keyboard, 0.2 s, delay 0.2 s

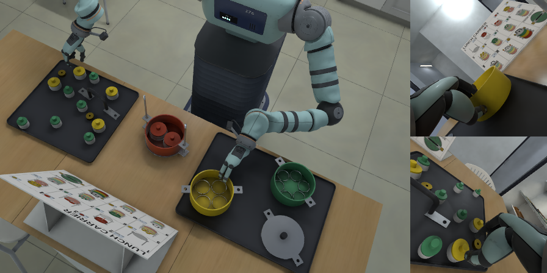R -374 1045 878, 0 100 0, -78 0 -62, 17, tips 13 18 104, 13 60 106, 5 37 62. L 148 1079 467, -24 86 -45, 41 51 75, 0, tips 13 -35 101, 20 -45 103, 4 -49 104. Base. Camera 1125, 7 87 49, 100 -8 0

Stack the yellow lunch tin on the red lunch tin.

-
